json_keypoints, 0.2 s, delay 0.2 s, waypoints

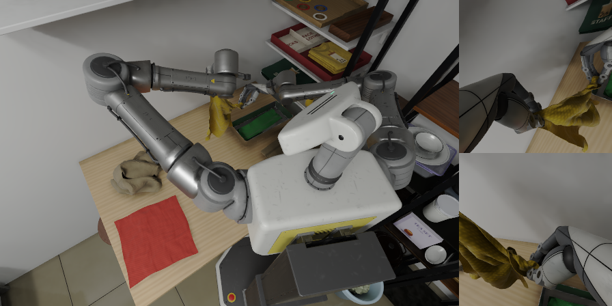R 652 39 262, -29 58 -77, 90 45 0, 1, tips 17 42 134, 25 59 136, 7 59 135, -11 61 132. L 588 181 419, -1 24 -97, -100 -1 0, 0, tips 17 -41 136, 25 -54 136, 7 -54 137, -11 -51 131. Base. Camera -163 246 1087, 55 -10 -83, -16 -99 2
{"right": {"points": [686.3, -30.4, 353.9, 642.5, 34.0, 262.0, 661.1, 43.3, 262.0], "thumb": [17.2, 42.1, 133.8], "index": [25.4, 59.2, 136.4], "middle": [6.6, 59.0, 135.3], "ring": [-11.2, 61.2, 132.2]}, "left": {"points": [588.6, 151.3, 534.9, 578.0, 180.5, 418.5, 598.0, 180.8, 418.5], "thumb": [16.8, -40.8, 135.5], "index": [25.1, -53.9, 135.6], "middle": [6.7, -53.9, 137.1], "ring": [-11.5, -51.1, 131.1]}, "base": [0.0, 0.0, 0.000]}

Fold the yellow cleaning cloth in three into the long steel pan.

{"right": {"points": [686.1, -29.4, 354.9, 628.0, 26.6, 262.1, 676.6, 50.7, 262.1], "thumb": [14.3, 25.6, 134.3], "index": [25.0, 75.9, 135.9], "middle": [6.6, 77.2, 135.8], "ring": [-11.2, 75.6, 131.2]}, "left": {"points": [589.3, 151.8, 534.2, 577.8, 180.8, 417.8, 598.7, 181.1, 417.7], "thumb": [19.6, -61.9, 128.0], "index": [22.0, -42.2, 130.8], "middle": [6.3, -46.8, 133.3], "ring": [-11.5, -52.0, 131.3]}, "base": [0.5, 0.0, 0.000]}
